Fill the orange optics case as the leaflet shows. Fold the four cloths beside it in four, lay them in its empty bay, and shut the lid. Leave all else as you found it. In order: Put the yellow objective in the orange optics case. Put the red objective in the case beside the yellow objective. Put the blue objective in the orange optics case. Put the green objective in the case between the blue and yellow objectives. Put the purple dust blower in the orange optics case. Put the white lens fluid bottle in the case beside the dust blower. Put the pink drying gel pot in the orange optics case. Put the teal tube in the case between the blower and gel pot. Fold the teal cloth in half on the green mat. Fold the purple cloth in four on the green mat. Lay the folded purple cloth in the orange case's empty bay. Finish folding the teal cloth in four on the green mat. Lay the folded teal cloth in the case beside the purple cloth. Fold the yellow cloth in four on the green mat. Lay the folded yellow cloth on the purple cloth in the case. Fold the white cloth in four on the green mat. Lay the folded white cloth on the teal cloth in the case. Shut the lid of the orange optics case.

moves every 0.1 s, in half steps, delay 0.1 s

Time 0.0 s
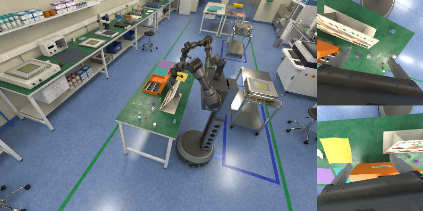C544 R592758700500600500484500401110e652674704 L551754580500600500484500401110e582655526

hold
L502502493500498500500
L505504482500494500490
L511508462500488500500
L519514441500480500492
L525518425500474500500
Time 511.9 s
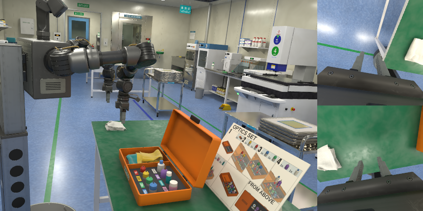C515 R458630610500600500530500405041e486526568 L416630725500600500530500405034e363529728

hold
hold
R497500510
R493502523
R485506544
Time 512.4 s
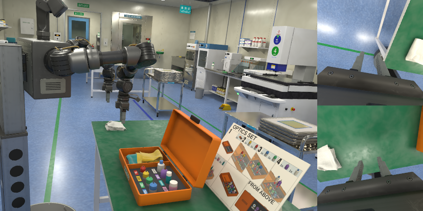C515 R458630611500600500530500405041e486526568 L416629725500600500530500405034e363529728

R477508565
R473510578
R472510584e465510577
R472510586e459508577
R472510586
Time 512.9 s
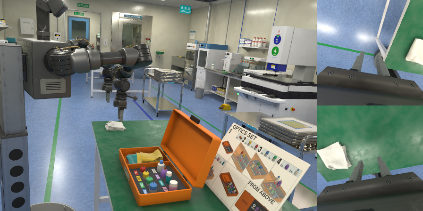C515 R452632628500600500530500405041e480529584 L416629725500600500530500405034e363529728

R470512586
R472510584
R472510586
R472510584
R470512586
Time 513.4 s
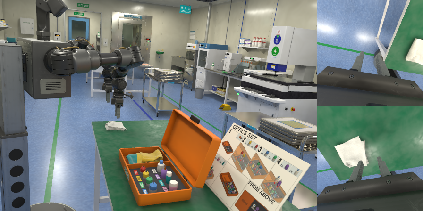C515 R445635651500600500530500405041e467534603 L416629725500600500530500405034e363529728

R472510586
R473510580
R476508569
R484506550
R490504531
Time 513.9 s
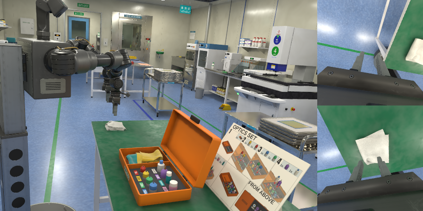C515 R437638673500600500531500405041e449540619 L416629726500600500530500405034e363529728

R496502515
hold
L500500500
hold
hold
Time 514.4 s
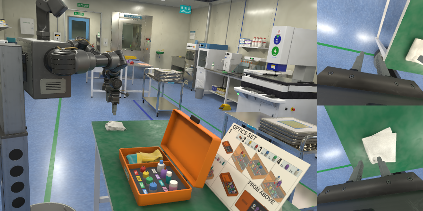C515 R436638677500600500531500405041e445541622 L416629725500600500530500405034e363529728

R502506500
R502516500500498500500
R502534500500494500500
R502546500500492500500e493544505
R502552502500492500500e490552499
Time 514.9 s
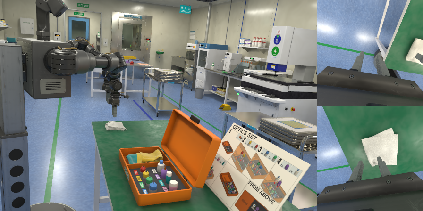C515 R436643677500600500533500406041e444544622 L416629726500600500530500405034e363529728

R502552500500494500500e488550501
R502540500e490540501
R500526500500498500500e492528499
R500520500
R500520500
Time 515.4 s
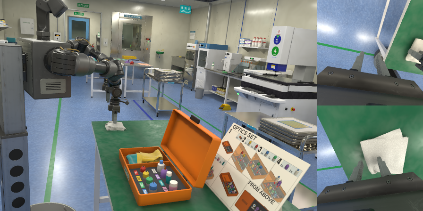C515 R437654677500600500537500407041e441556623 L416630726500600500530500405034e363529728

R500520498
R500516500
R500512500
R500508500
R500504500
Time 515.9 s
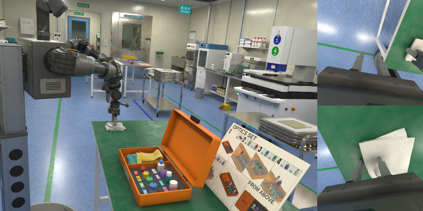C515 R437658677500600500537500407041e439559623 L416630726500600500530500405034e363529728

hold
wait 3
R502500496500500500495
R501500494500500500490
R502500496
R502500496500500500494
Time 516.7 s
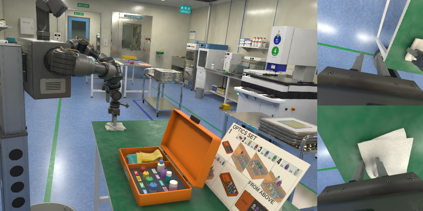C515 R437658676500600500537500407031e440559623 L416630726500600500530500405034e363529728

R501500494
R501500494500500500494
R503500494
R503502494500500500495
R503502494
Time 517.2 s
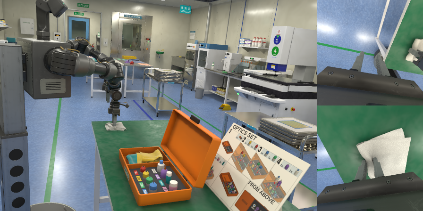C515 R437658675500600500537500407020e442559622 L416630726500600500530500405034e363529728

R501500494500500500494
R501500494
R501502494500500500495
R501502494
R501500494
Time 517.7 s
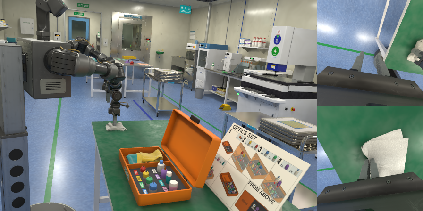C515 R438658674500600500537500407003e444559621 L416630726500600500530500405034e363529728

hold
hold
R500502498500500500490
hold
hold
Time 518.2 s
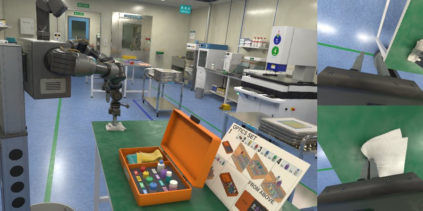C515 R438658673500600500537500407003e445558620 L416630726500600500530500405034e363529728

R500498498
R500492496
R501484494
R503476494
R503472492
R503470490
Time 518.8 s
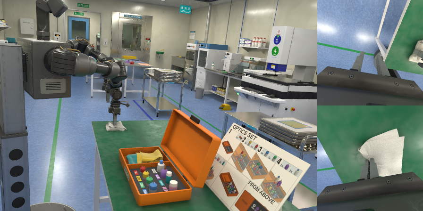C515 R439655672500600500537500407003e447556619 L416630726500600500530500405034e363529728

R504468485
R506466481
R508466479
R508468479
R506470479
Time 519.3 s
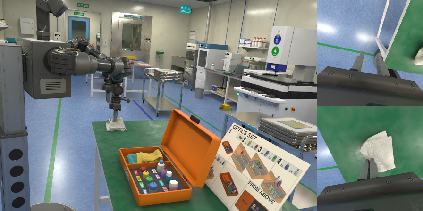C515 R440647668500600500537500407003e454549615 L416630726500600500530500405034e363529728

R506472481
R503480488
R503486492
hold
hold
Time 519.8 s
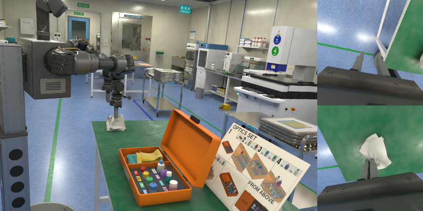C515 R441641664500600500537500407003e458545612 L416629726500600500530500405034e363529728

hold
hold
R501494494
R503486488
R507474477500498500500
R512466464500496500500
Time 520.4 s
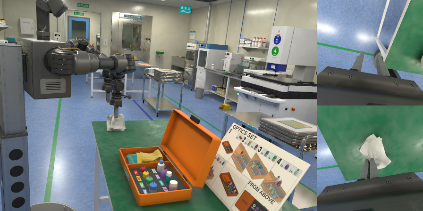C515 R441640663500600500537500407003e460544611 L416630726500600500530500405034e363529728

R515458456500494502500
R520456447500492502500
R527456436500484500500
R534456426498476500500e547456436
R539456421498474500500e544452430
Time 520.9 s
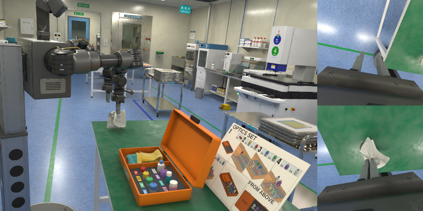C515 R446629650500600501544501410003e470535599 L416630726500600500530500405034e363529728

R539458421498474500500e543458424
R539460419498472500500e539460421
R541462421498472500500e537464417
R539472423498470502500e531472420
R540480427500468502500e527478420
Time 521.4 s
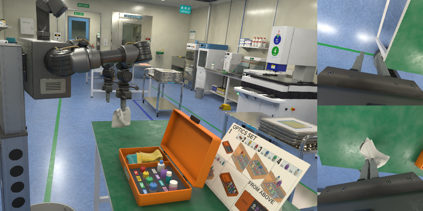C515 R457618629501600500565500424003e481524579 L416630726500600500530500405034e363529728

R540488429500466500500
R540492429500466500500
R538494427500466500500
R538494429500466500500
R540494429498466500500
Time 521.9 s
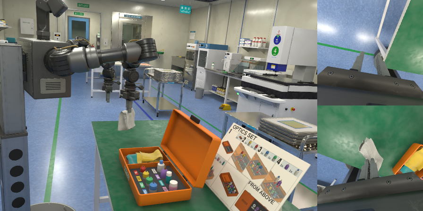C515 R467614610500600501585501447003e488521557 L416630726500600500530500405034e363529728

R540494429498466500500
R538494429500466498500e501494423
R538496429500466498500e499494422
R538496429500466500500e495498422
R538496429500466500500
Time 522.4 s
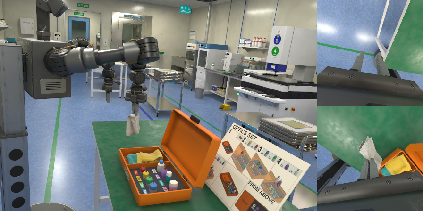C515 R478613591500600500597500476003e489520536 L416630726500600500530500405034e363529728

R538498431500468500500
R538498433498472500500
R535502437498476500500
R533504442500480500500
R534506444500482498500
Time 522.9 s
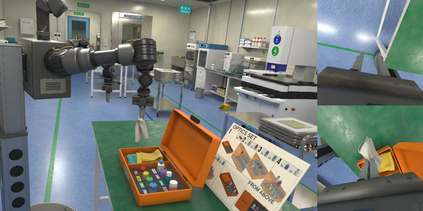C515 R488612573500600500600500503003e486521516 L416629725500600500530500405034e363529728

R531508442500484498500e484506452
R531508442500484500500
R532508444500482500500
R533508442500482500500
R533508442498484500500
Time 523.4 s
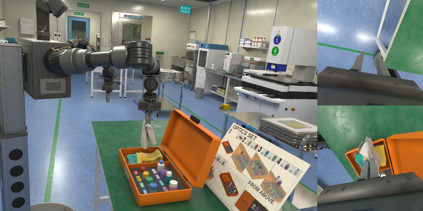C515 R497614558500600501598500519003e482524503 L416629725500600500530500405034e363529728

R530508446498484500500
R527506453500486498500
R520504465500490498500
R512502479500494500500
R505500491500496500500
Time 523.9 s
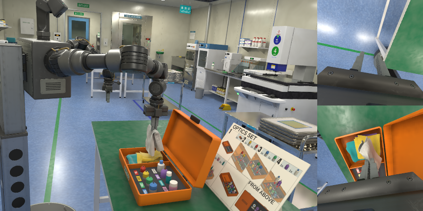C515 R504616544500600500595500532003e478528493 L416629725500600500530500405034e363529728

R502500498
hold
hold
hold
hold
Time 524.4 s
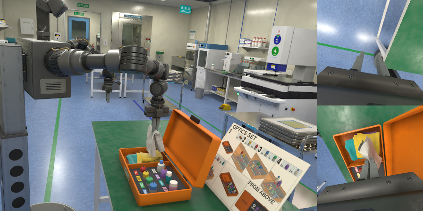C515 R505617543500600500594500534003e478528493 L416630726500600500530500405034e363529728

hold
hold
hold
hold
hold
R502504502
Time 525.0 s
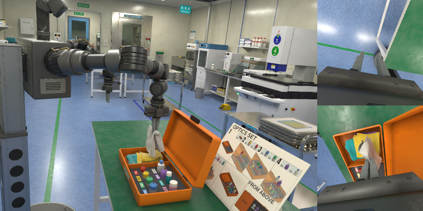C515 R505617543500600500594500533003e478528493 L416629725500600500530500405034e363529728

R504508504
R509516505
R509522507
R498526504
R486524500
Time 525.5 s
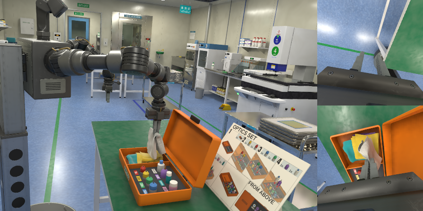C515 R507620545500600500594500533003e479529495 L416629726500600500530500405034e363529728

R473518493
R467512490
R464512488e490502481
R464514488
R467514492
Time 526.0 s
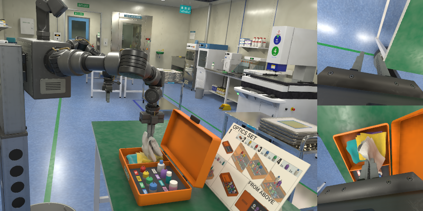C515 R499625542500600500594500533003e478532492 L416629725500600500530500405034e363529728

R467518490
R469520490e490526481
R469520490
R471522489
R473524491
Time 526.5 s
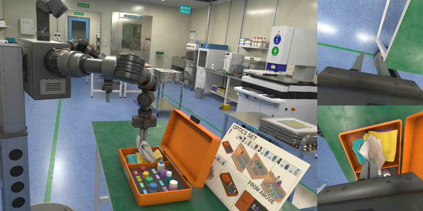C515 R491630540500600500594500533003e475536487 L416629725500600500530500405034e363529728

R473526493
R473526493
R475528491e495520491
R477530493e497520492
R479532492e497520494
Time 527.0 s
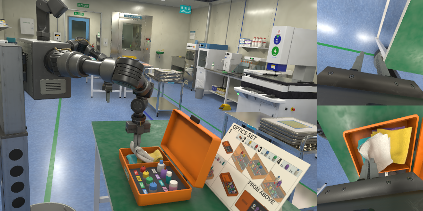C515 R484638538500600500594500533003e474540485 L416629726500600500530500405034e363529728

R481532494e498520496 Le502502500
R483530494e496520496
R483526496
R487520495
R492512497
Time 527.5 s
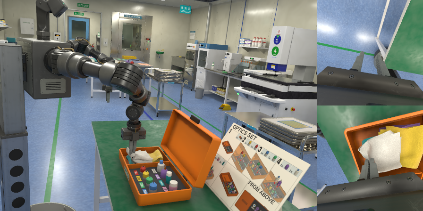C515 R479645536500600500594500533003e474545484 L416630726500600500530500405034e363529728

hold
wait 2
R500500500500500500510
R502502500500500500511
R502506502
R502508502500500500513
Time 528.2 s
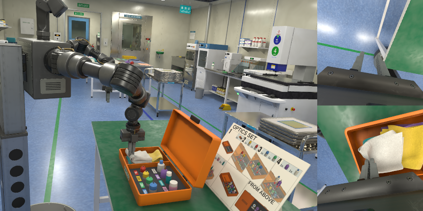C515 R479647536500600500594500533009e473545484 L416629726500600500530500405034e363529728

R500508500
R496506498
R494494497
R494482497
R496470500
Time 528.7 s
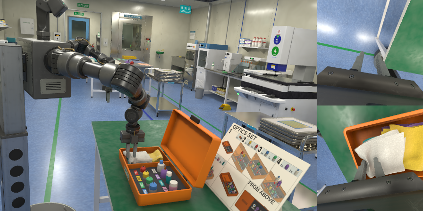C515 R478648536500600500594500533022e474546484 L416630726500600500530500405034e363529728

R500462502
R506458501
R510458501498502500504
R520454500498504500500
R528452501500506500507
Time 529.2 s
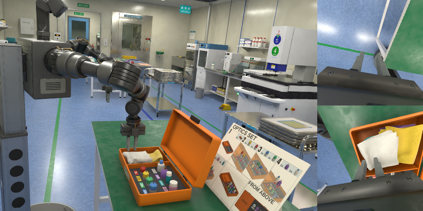C515 R479638536500600500594500533022e472543482 L416629726500600500530500405034e363529728

R530454500500508500500
R528458501500508500500
R520470502
R514482500
R506492499500502500500
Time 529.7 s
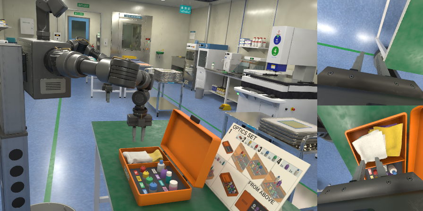C515 R486627536500600500596500527029e471540481 L416629725500600500530500405034e363529728

R502496500
hold
R500500500
hold
R500500502
L502500498 B500500498
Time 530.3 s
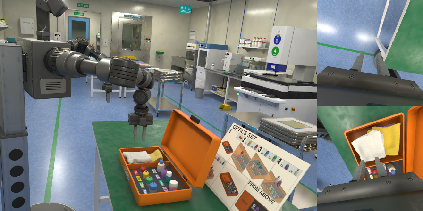C515 R487626536500600500596500527029e471540481 L416629726500600500530500405034e363529728

R500500504500498500500 L504500498 B500500496
R500500504 L506500497500502500500 B500500494
R503500506 L507500495 B500500493
R503500508500498500500 L507500495500502500500 B500500492
R503500512 L506500497 B500500491
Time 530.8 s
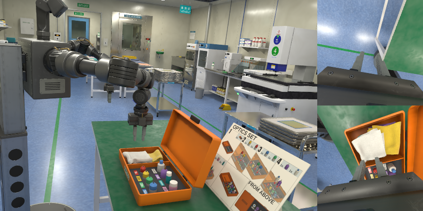C515 R487626535500600500597500526029e470539480 L420630723500600500528500404034e366529727

R504500516500496500500 L506500497 B500500490
R506500519 L506500497500502500500 B500500488
R507500521500496500500 L506500497 B500500487
R507500521500496500500e515490522 L505500495 B500500486
R507500523500494500500 L505498495 B500500485
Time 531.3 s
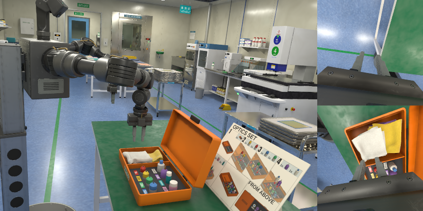C515 R486626533500600500597500525029e469539479 L428630719500600500523500403034e374529725

R509498527500494500500 L504498498500502500500 B500500483
R510498531500494500500 L506498497 B500500482
R512500533500494500500 L505500495 B500500481
R512500535500494500500 L505500495 B500500481
R512500537500492500500 L504500498 B500500480
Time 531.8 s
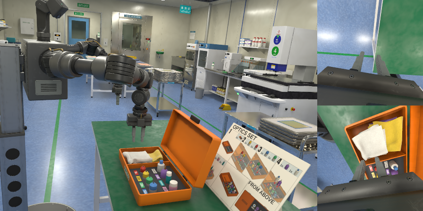C515 R486626532500600500597500524029e468536478 L438629712500600500515500401034e384530722

R513500539500492500500 L502500498500502500500 B500500479
R513500539500492500500 L502500498 B500500478
R513500539500492500500 L504500498 B500500478
R513500543500492500500 L504500498 B500500477
R515498545500492500500 L502500498 B500500476
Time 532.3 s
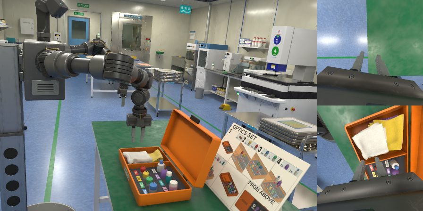C515 R485626531500600500597500523029e466535478 L449629704500600500506500400034e396530718

R516498547502490500500 L502500498 B500500476
R516500547502490498500 B500500476
R516500547500490498500 L500500498 B500500475
R516500547500490500500 L500500498500502500500 B500500475
R516500548500490500500 L502500498 B500500475
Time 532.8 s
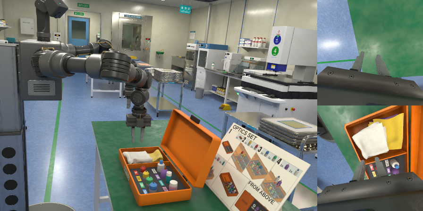C515 R485626530500600500597500523029e464535478 L460629693500600500497500400034e408530712

R518500548500490500500 B500500475
R518498550500490500500 B500500475
R518498550500490500500 B500500475
R516500548500490500500 L498500502 B500500476
R516500548500490500500 B500500476
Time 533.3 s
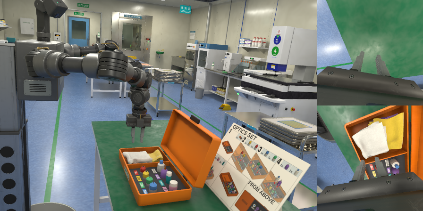C515 R485626530500600500597500523029e461534479 L470630681500600500487500401034e421530705

R516500548500490500500 B500500476
R516500548500490500500e521490544 B500500476
R516500547502492500500e519490542 L498498502 B500500478
R518498546502492498500e519498544 L496500502500498500500 B500500478
R515500545500490500500 L496502504 B500500479
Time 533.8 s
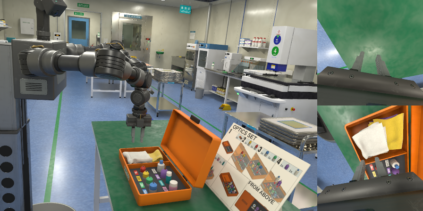C515 R485626530500600500597500523029e458533481 L478629670500600500478500402034e431529698

R515500545500490500500 B500500479
R513502543500492500500 L498500504 B500500481
R515498541500492498500 L496498504 B500500481
R513498539500492498500 L496498504 B500500482
R512498537500492500500 L496498504500498500500 B500500483
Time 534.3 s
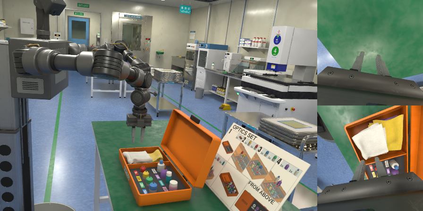C515 R485626531500600500597500523029e455533484 L484630661500600500472500404034e440529692

R512500535500492500500 L496498504 B500500485
R512500535500494500500 L496500504 B500500486
R510500533500494500500 L496500504 B500500487
R509498529500494500500 L498500504 B500500488
R507500525500494500500 L499500506500498500500 B500500489
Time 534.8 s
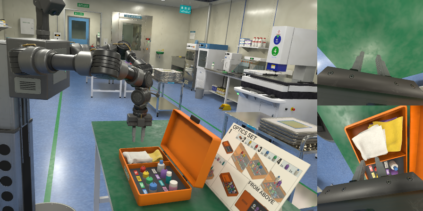C515 R486626532500600500597500524029e453534486 L487629654500600500467500405034e445529687

R507500523 L497500506 B500500491
R507500521500496500500 L495500507 B500500492
R506498519500496500500 L497500506 B500500493
R504500516500496500500 L497500506500498500500 B500500495
R506500513 L497498506 B500500497
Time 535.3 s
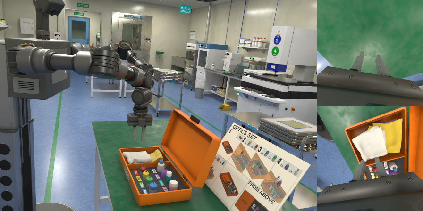C515 R486626533500600500597500525029e452534489 L489630651500600500465500406034e448529685

R503500512500498498500 L497498506 B500500498
R501500510 L497500506
R501500506500498500500 L496500504500498500500
R502500504 L496500504
R502500504 L496500504
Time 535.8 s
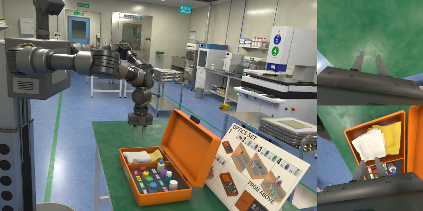C515 R487626535500600500596500526029e452534491 L489629652500600500466500406034e448529686

R500500502 L498500502
hold
hold
hold
R502494500502504498503
R508486497502508498508e497486494
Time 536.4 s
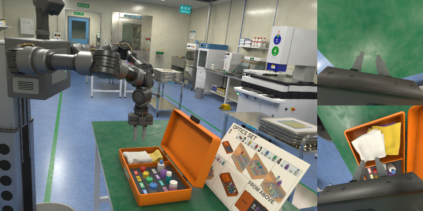C515 R487626536500600500596500526029e452534491 L488629653500600500466500406034e448529687

R513474494504516496500e495478489
R519464494505522493506
R525458493509526491500
R527454491509530489506
R527452489509532489500
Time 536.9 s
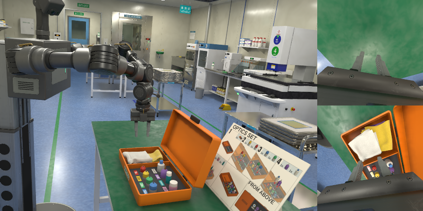C515 R491619534505600504599494511043e450530488 L488630653500600500466500406034e448529687

R527452489509530491506
R527452491509530491500
R529452491507530489507
R527454489507530489500
R529454489509530489506
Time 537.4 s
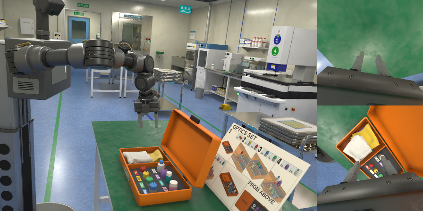C515 R498606532517598508597485482062e447525482 L488630653500600500466500406034e448529687

R531456490509532489500
R533460490509532491505
R537464492511530491500
R539468493511528493506
R544474495513528492500
